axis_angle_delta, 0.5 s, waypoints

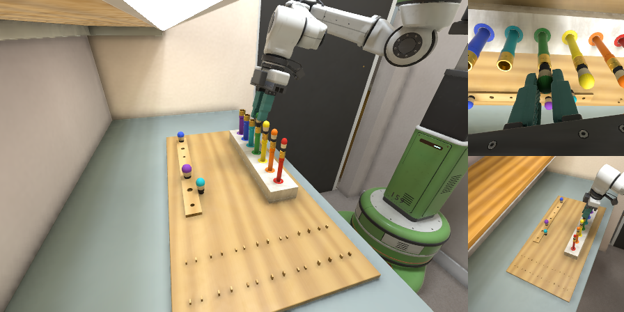R 799 1 1091, 25 7 -96, -26 97 0, 18. Camera 1030 531 1293, -24 -83 -51, -96 28 1

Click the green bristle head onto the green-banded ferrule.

position: 0.0 -0.1 -1.9; rotation: -0.13 0.94 -0.30 0.3; gripper: 0.0
